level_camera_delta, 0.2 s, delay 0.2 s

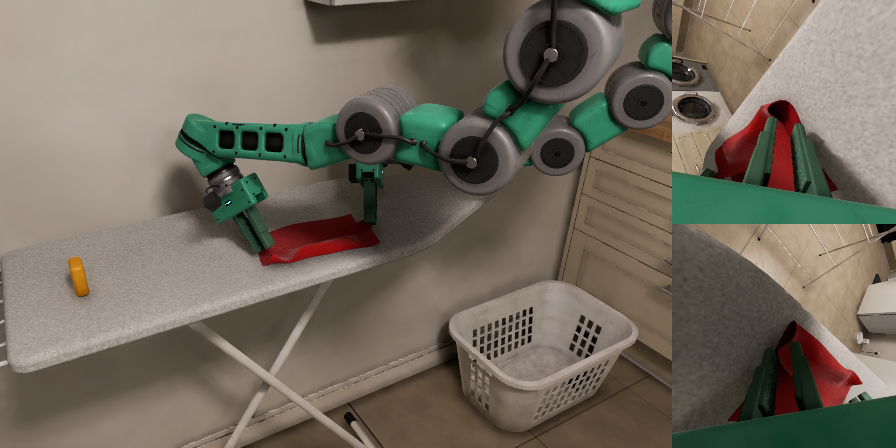R 71 551 1030, -2 82 -58, -17 -57 -80, 18. L -133 551 929, 48 81 -32, -72 58 38, 20. Base. Camera 1453, 0 47 88, 100 0 0

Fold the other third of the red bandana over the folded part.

R500499502500500500502 L498499501 B500500500
